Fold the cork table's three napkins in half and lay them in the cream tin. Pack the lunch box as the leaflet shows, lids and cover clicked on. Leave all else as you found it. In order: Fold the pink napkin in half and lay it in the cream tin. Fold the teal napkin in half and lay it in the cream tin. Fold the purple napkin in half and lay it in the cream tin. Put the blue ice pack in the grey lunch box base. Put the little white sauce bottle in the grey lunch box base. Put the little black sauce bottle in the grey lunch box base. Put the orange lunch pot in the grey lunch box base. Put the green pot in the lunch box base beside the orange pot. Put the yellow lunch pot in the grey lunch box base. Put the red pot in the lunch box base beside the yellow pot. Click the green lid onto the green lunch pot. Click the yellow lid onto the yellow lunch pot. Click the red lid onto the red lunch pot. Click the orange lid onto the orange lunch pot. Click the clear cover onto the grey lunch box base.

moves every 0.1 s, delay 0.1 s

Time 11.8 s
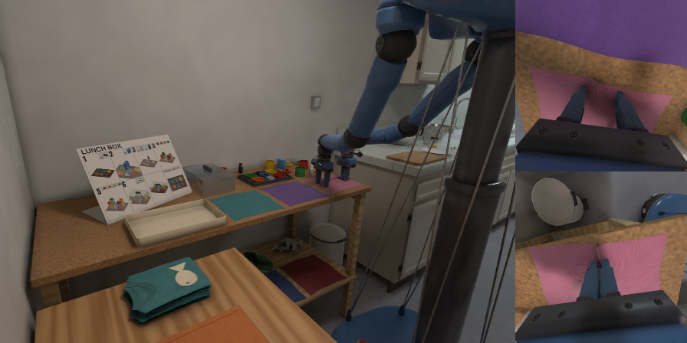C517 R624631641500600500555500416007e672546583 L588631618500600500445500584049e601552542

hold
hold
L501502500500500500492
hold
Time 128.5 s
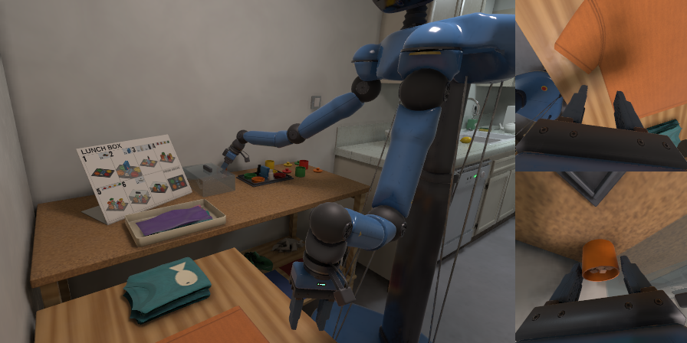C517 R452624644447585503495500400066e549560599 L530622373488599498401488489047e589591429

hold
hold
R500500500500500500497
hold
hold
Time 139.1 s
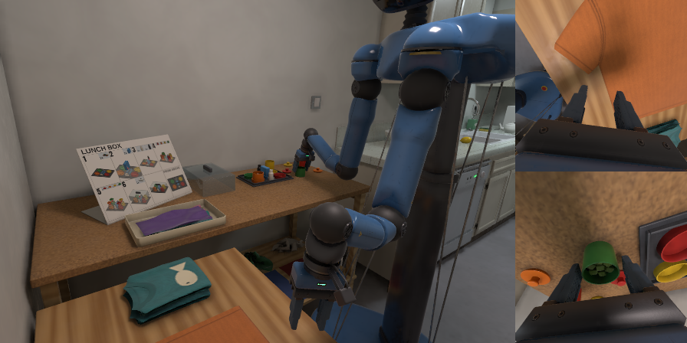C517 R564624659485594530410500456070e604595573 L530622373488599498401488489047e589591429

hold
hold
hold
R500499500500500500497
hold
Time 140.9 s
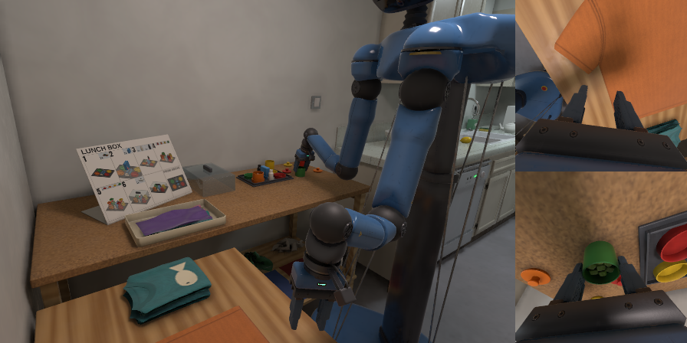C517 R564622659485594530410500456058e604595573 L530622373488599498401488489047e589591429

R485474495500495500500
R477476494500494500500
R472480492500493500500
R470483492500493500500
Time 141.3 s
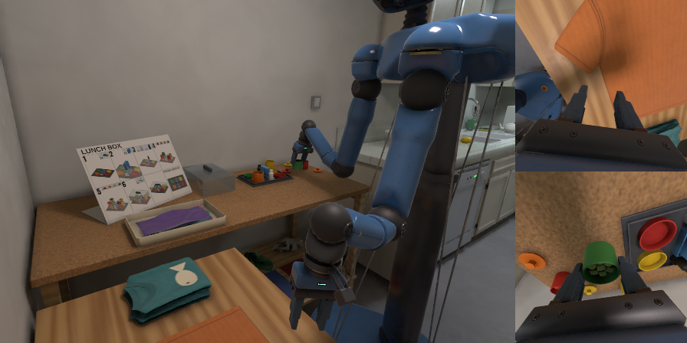C517 R558612657483594529413500450058e601594578 L530622373488599498401488489047e589591429

R469485491500493500500
R468487490500493501500
R467488490500493501500
R467491490499493500500
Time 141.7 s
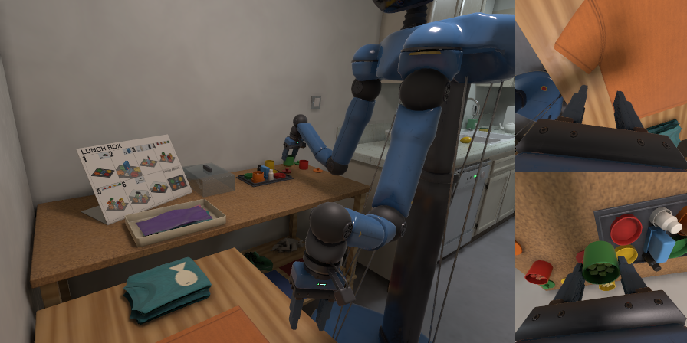C517 R544605653480594528419500441058e595593581 L530622373488599498401488489047e589591429

R467494491499493500500
R467496491500494500500
R467497491500494501500
R467497491500493501500
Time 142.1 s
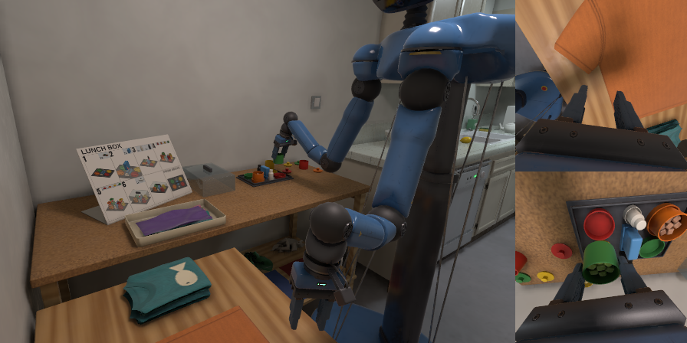C517 R529602648478594525425500433058e588590584 L530622373488599498401488489047e589591429

R467498490500493500500
R466498491500493500500
R466498492500493501500
R465500492500494501500
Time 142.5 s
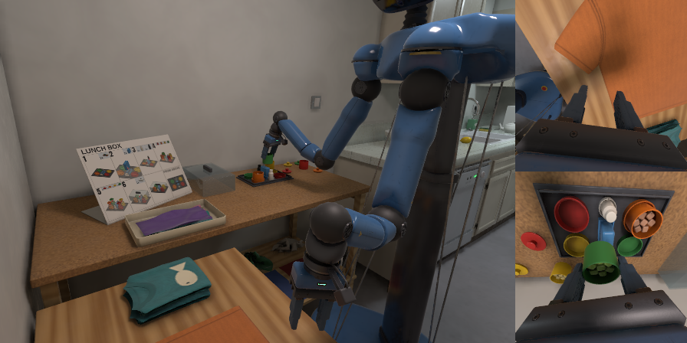C517 R514602644475594522433500426058e580587586 L530622373488599498401488489047e589591429

R465502492500494500500
R467504493500494500500
R471508494500494500500
R479518496500496501500
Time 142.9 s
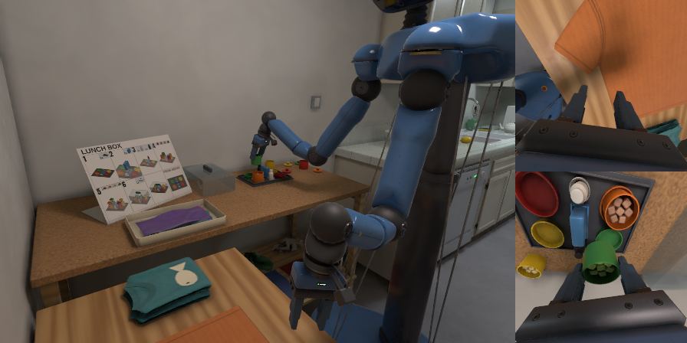C517 R498603641473594520440500420058e572583587 L530622373488599498401488489047e589591429

R487527498500497501500
R495525499
R500517500
R501508500
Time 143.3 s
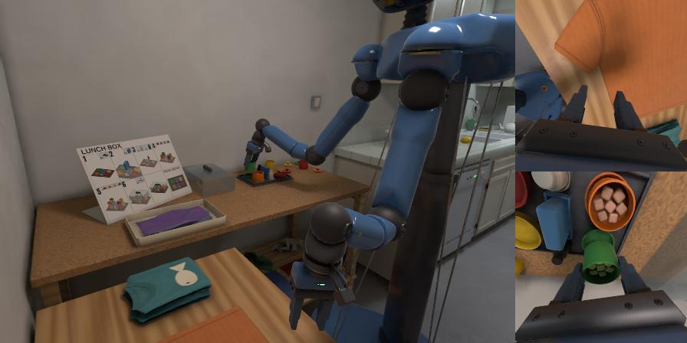C517 R492613639472594518444499417058e571583586 L530622373488599498401488489047e589591429

R501502500
hold
hold
R500501500
R500504500
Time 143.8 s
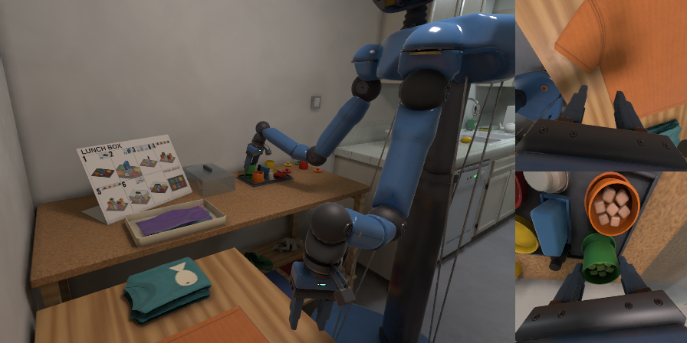C517 R492615639472594518444499417058e572584586 L530622373488599498401488489047e589591429

R501506500
R501506500
R500507500
R500507500
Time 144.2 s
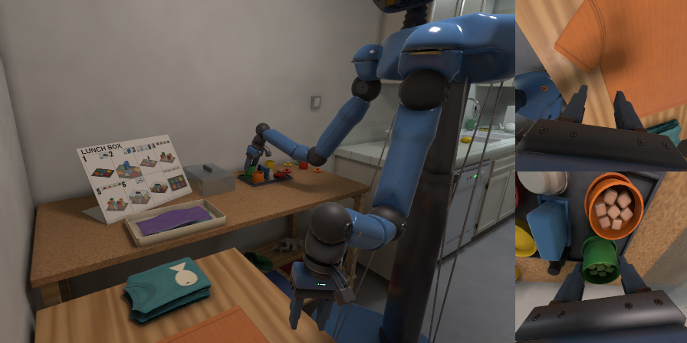C517 R492617639472594518444499417058e572584586 L530622373488599498401488489047e589591429

R500507500
R500507500
R500506500
R500504500
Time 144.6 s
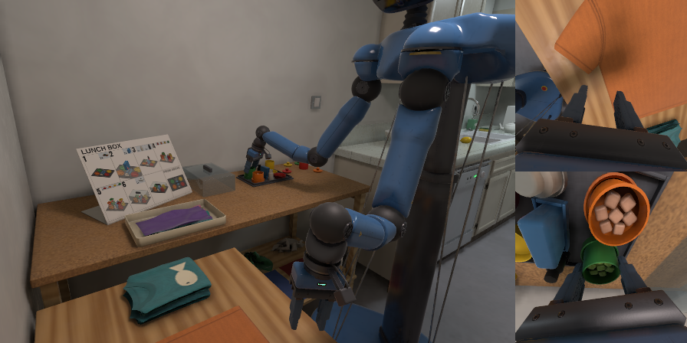C517 R492621639472594518444499417058e573585585 L530622373488599498401488489047e589591429

hold
hold
R500501500500500500509
hold
hold
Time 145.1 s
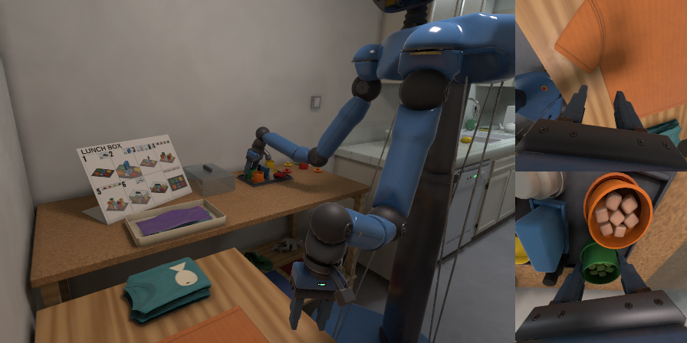C517 R492622639472594519444499417058e573585585 L530622373488599499401488489047e589591429

hold
hold
hold
hold
hold
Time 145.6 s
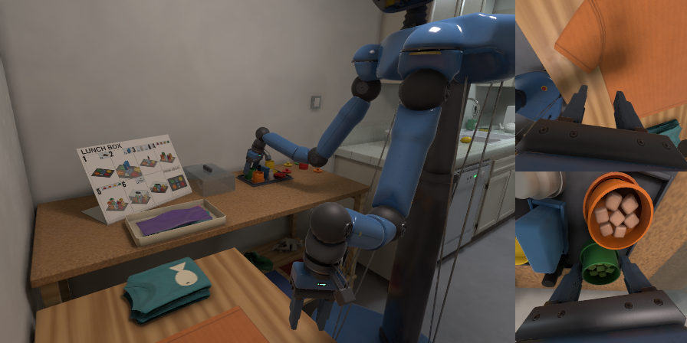C517 R492622639472594518444499417067e573585585 L530622373488599498401488489047e589591429

hold
R502490498
R504480497
R505471498500502500500
R506466503501504500503
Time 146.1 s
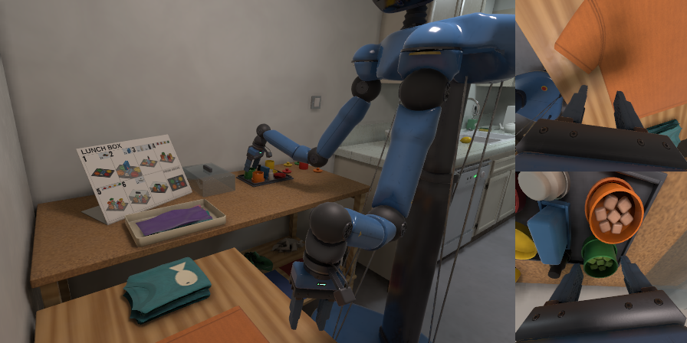C517 R493616639472594518444499417067e573585585 L530622373488599498401488489047e589591429

R513471515501506500500
R521481528500507500504
R524491534499508500500
R524497535499508500500
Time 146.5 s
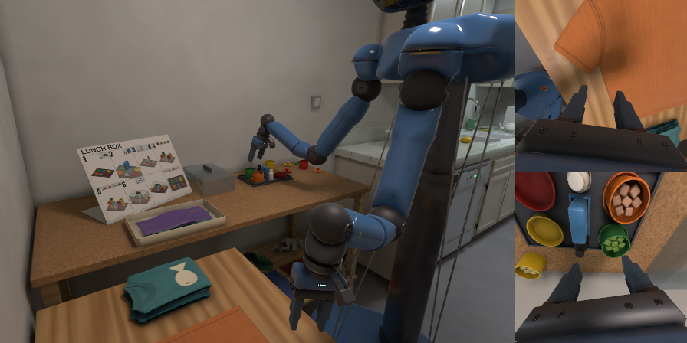C517 R500605647473594522436500423071e573583588 L530622373488599499401488489047e589591429

R523500535500508500500
R522500535501508500500
R521500535501508499500
R522501535500508499504
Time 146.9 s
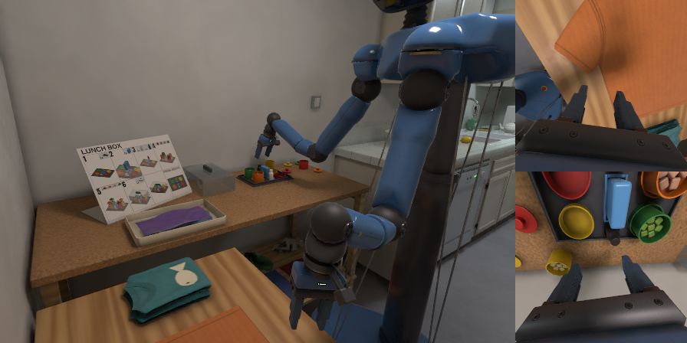C517 R510605663476594525427500431071e575582595 L530622373488599499401488489047e589591429

R522502536500507500500
R522505536500507500505
R520509534500506500500
R516512531501505500500
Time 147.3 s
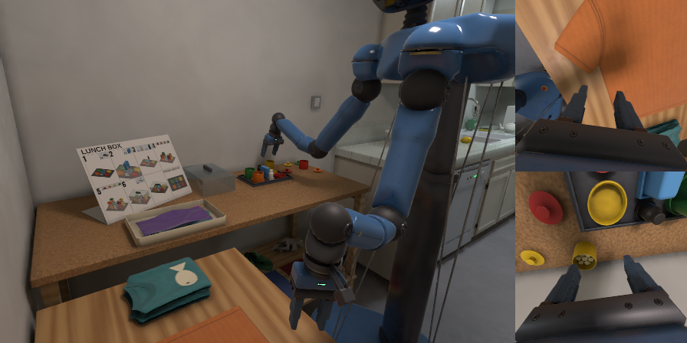C517 R519607679479594527420500440076e577579602 L530622373488599499401488489047e589591429

R509514523501504500500
R504513514
R502508507500501500500
hold
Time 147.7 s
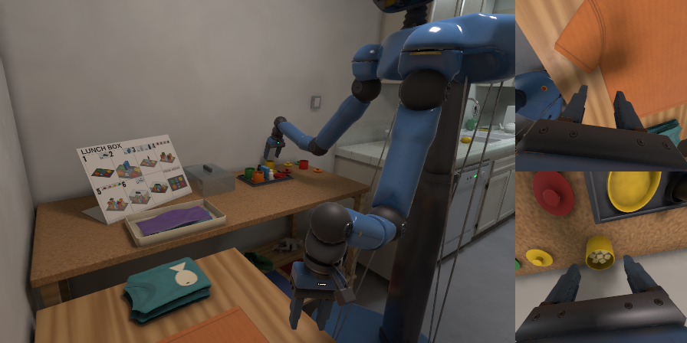C517 R523613688481594528417500444076e578576607 L530622373488599498401488489047e589591429

hold
hold
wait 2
R499504501
R498508502500500500497
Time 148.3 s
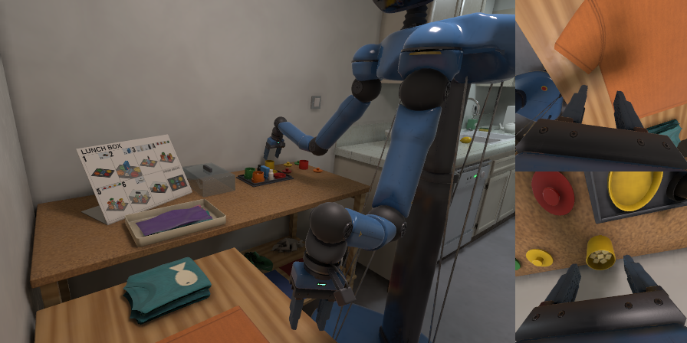C517 R523613688481594528417500444076e578576607 L530622373488599498401488489047e589591429

R498511503
R497514504
R497515505
R497514505
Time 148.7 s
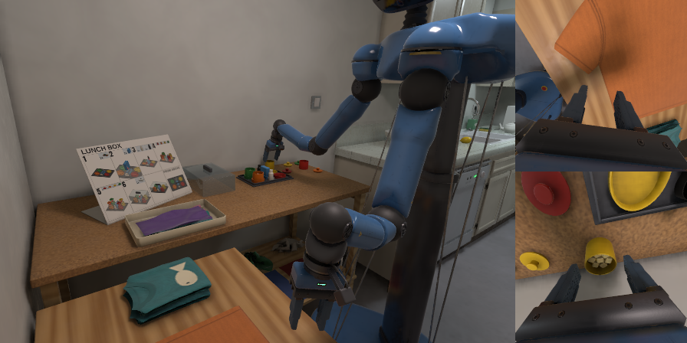C517 R522618689481594528417500444076e577576608 L530622373488599498401488489047e589591429

R498512504500500500497
R499508502
hold
R500500500
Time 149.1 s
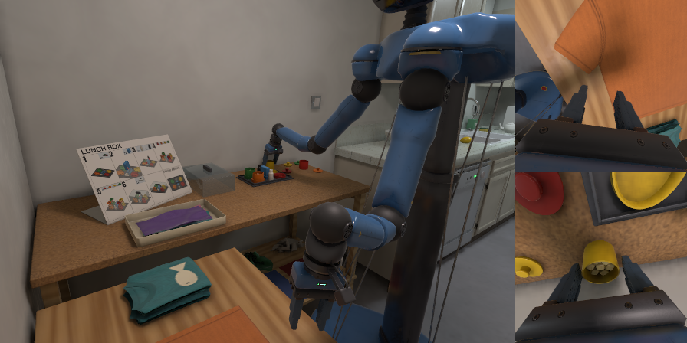C517 R521624691481594528417500444070e577574609 L530622373488599498401488489047e589591429

hold
hold
R500500500500500500497
hold
hold
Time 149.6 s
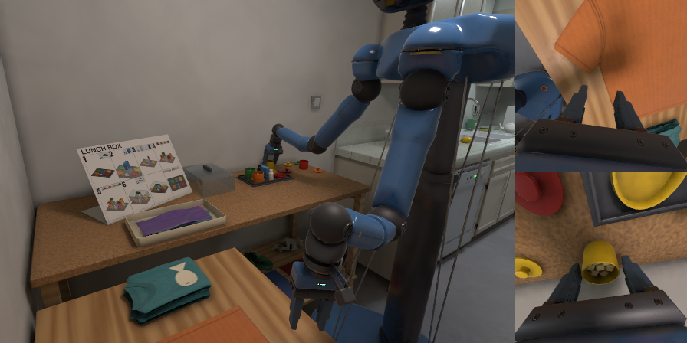C517 R521624691481594528417500444069e577574609 L530622373488599498401488489047e589591429

R500499500500500500497
hold
R500500500501500500497
hold
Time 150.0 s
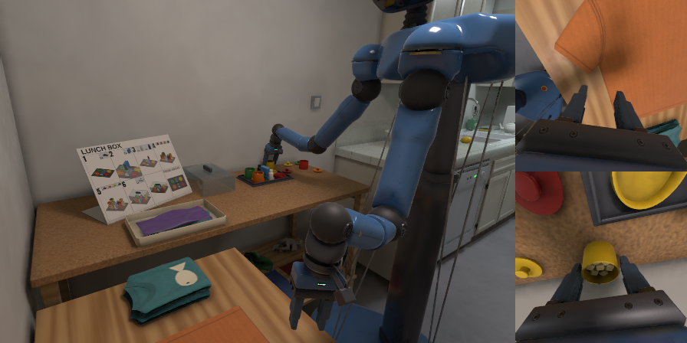C517 R521624691481594528417500444060e577574609 L530622373488599498401488489047e589591429

R500500500500500500497
hold
R501499500500500500497
hold
hold
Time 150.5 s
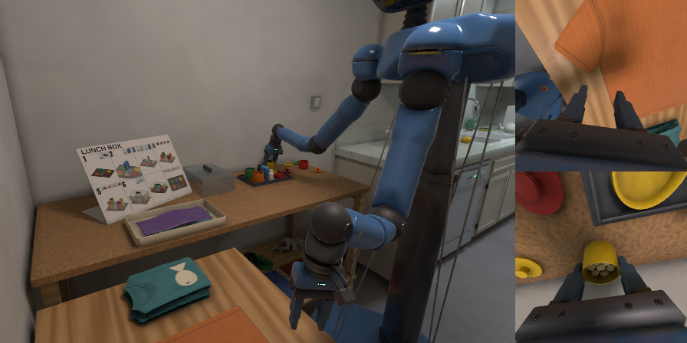C517 R521624691481594528417500444058e577575609 L530622373488599498401488489047e589591429

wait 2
R500500500500500500497
R500498500
R500492500
R501485499
R501479493
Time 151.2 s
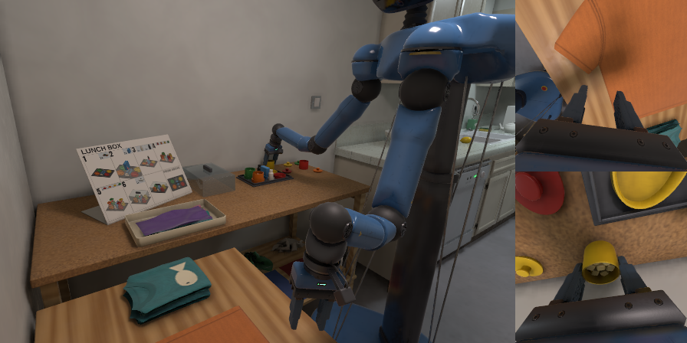C517 R521623691481594528417500444057e577575609 L530622373488599498401488489047e589591429

R501477486500499500500
R501482480500497500500
R501489475499497500500
R501494472499497500500
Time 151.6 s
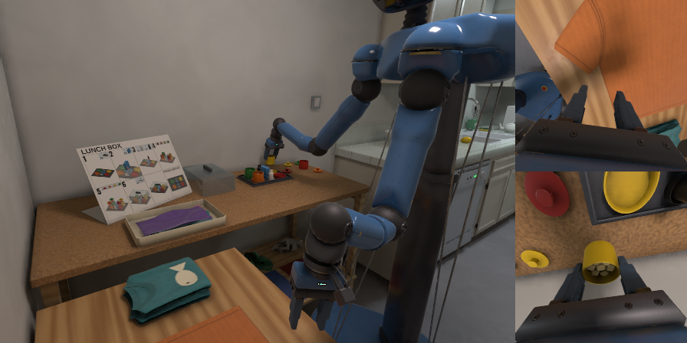C517 R521614686480594528418500442057e578577606 L530622373488599498401488489047e589591429

R500496470500496500500
R500498469500496500500
R501499469500497500500
R501501470500496500500
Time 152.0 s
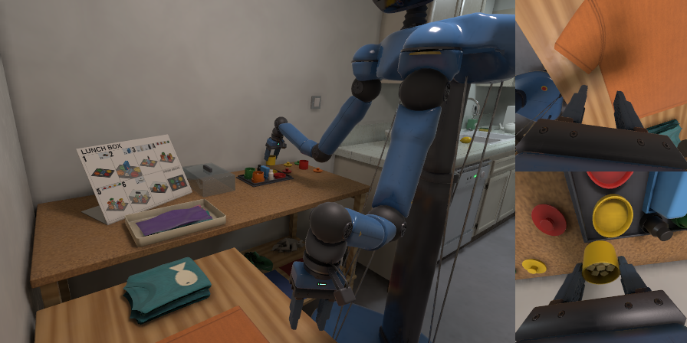C517 R522612672479594527422500438057e581583597 L530622373488599498401488489047e589591429

R501504472500496500500
R500507480499497500500
R501509490499498500500
R500506497
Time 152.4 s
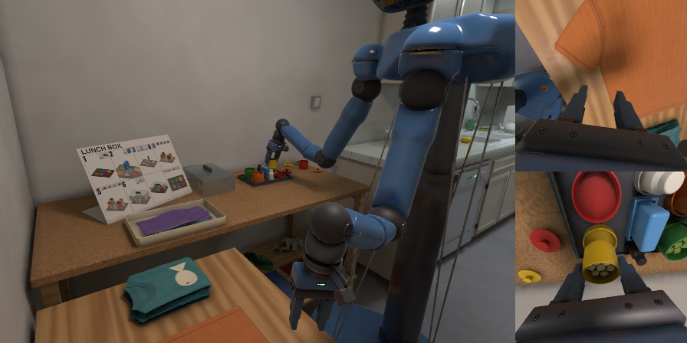C517 R522613661477594526425500434057e584587590 L530622373488599498401488489047e589591429

hold
R500499500
hold
hold
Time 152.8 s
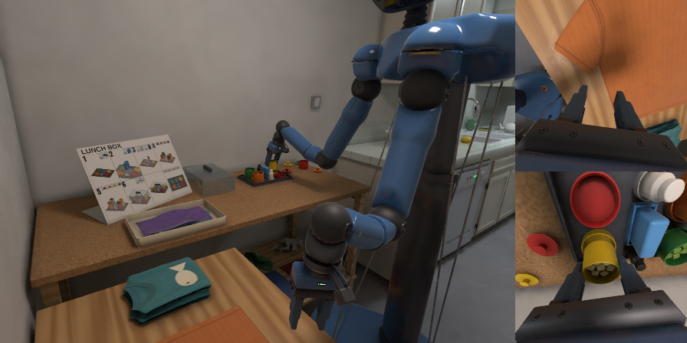C517 R522615660477594525426500433057e585588589 L530622373488599498401488489047e589591429

hold
R500502500
R500504500
R501505500
R501506500
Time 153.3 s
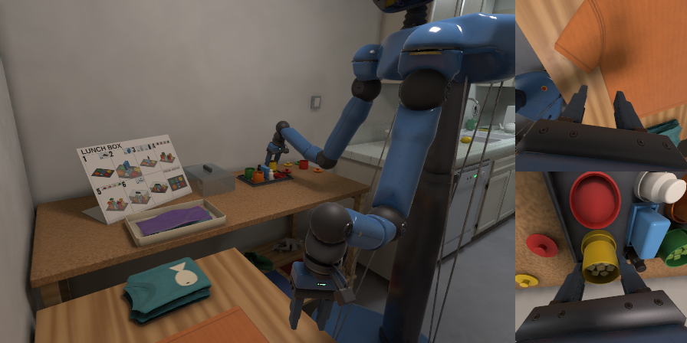C517 R522616660477594525426500433057e585588589 L530622373488599498401488489047e589591429

R501507500
R500508500
R500508500
R500507500
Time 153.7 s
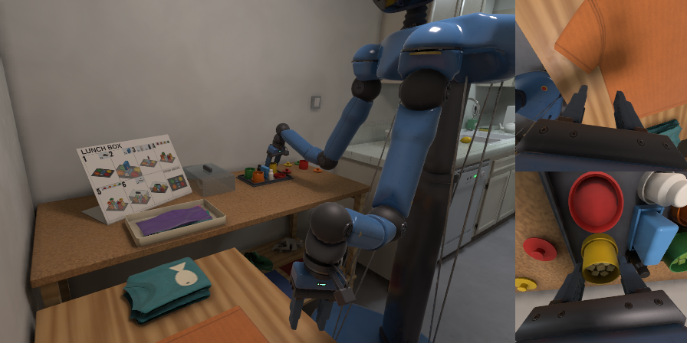C517 R522619660477594525426500433057e586588588 L530622373488599498401488489047e589591429

R500505500
R501504500
hold
hold
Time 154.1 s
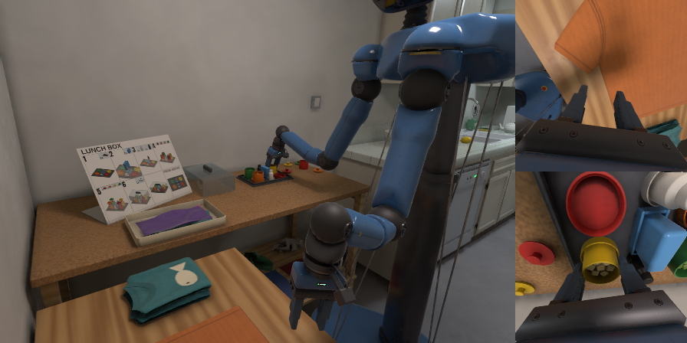C517 R522622660477594525426500433057e586589587 L530622373488599498401488489047e589591429

hold
R500501500500500500511
hold
hold
hold
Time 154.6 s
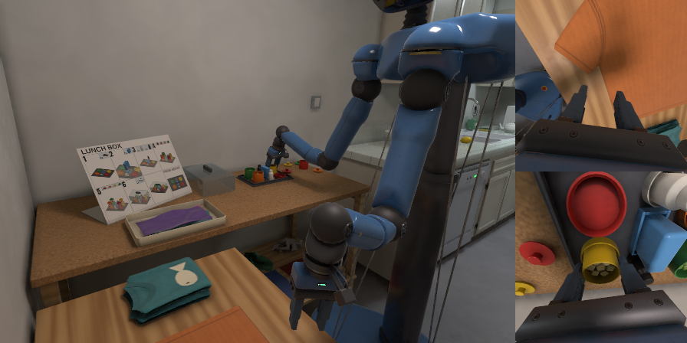C517 R522622660477594525426500433064e586589587 L530622373488599499401488489047e589591429

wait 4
R500499500
hold
hold
hold
R501490498
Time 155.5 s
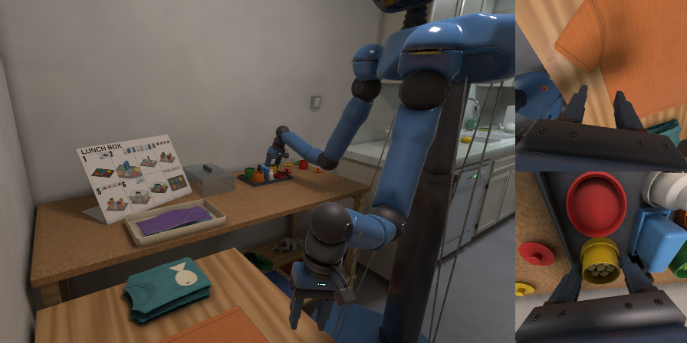C517 R522622660477594525426500433068e586589587 L530622373488599498401488489047e589591429

R503479497
R506472497500501500500
R511470499500503500500
R524477509500506500500
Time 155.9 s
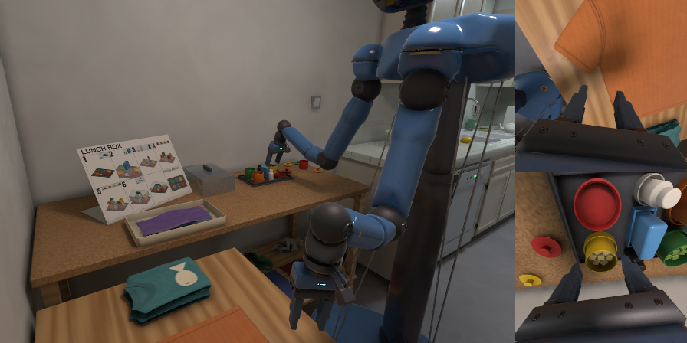C517 R524613659477594526425500434068e586589588 L530622373488599498401488489047e589591429

R537488519500509500503
R540496523500509500500
R538499523500509500504
R537501523500509499500
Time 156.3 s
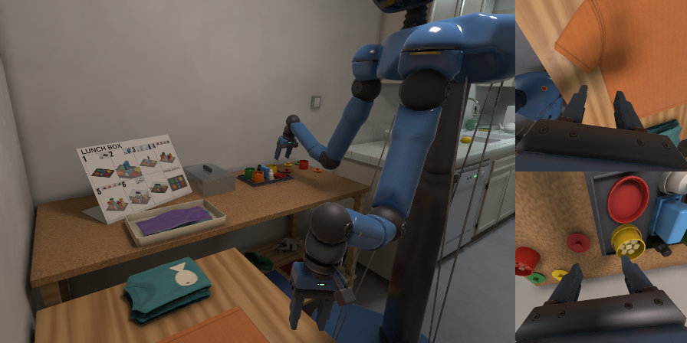C517 R539608667480594528417499444073e589589590 L530622373488599499401488489047e589591429

R537501523500509499500
R536500524500509500500
R536499524500509500500
R537500524500509500500
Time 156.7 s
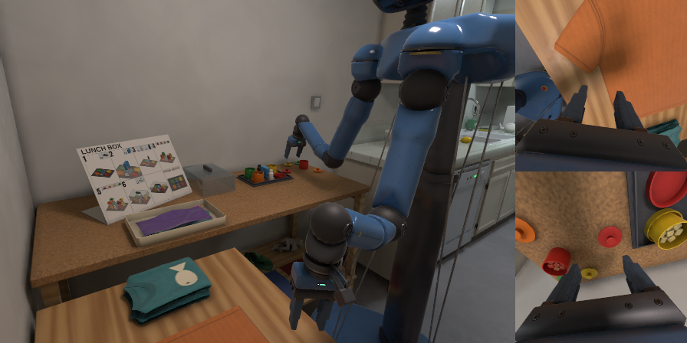C517 R555608677485594530410499456072e594588594 L530622373488599499401488489047e589591429

R537502525500509500503
R534505525500509499500
R530507524500508499500
R521509520501506500500
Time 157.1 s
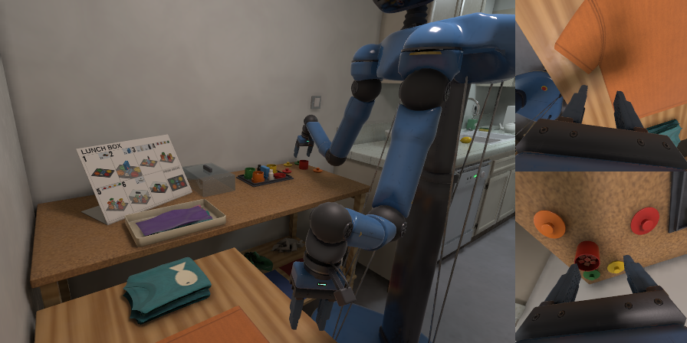C517 R571610689489594532405500469075e598587599 L530622373488599499401488489047e589591429

R511511514501504500500
R504507508
R501502502500501500500
hold
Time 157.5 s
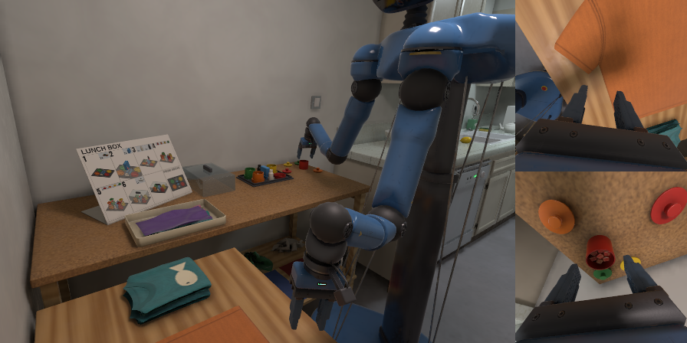C517 R576613694491594533404500474075e600585602 L530622373488599498401488489047e589591429

hold
R499503501
R499507503500500500496
R499511504
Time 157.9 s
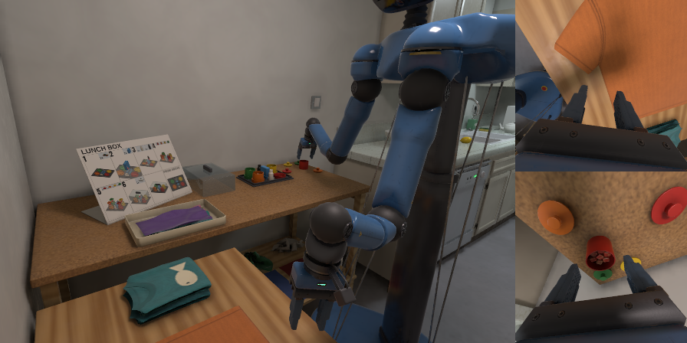C517 R575614694491594533403500474075e599585602 L530622373488599498401488489047e589591429

R499515505
R499516505
R499515505
R499511504500500500497
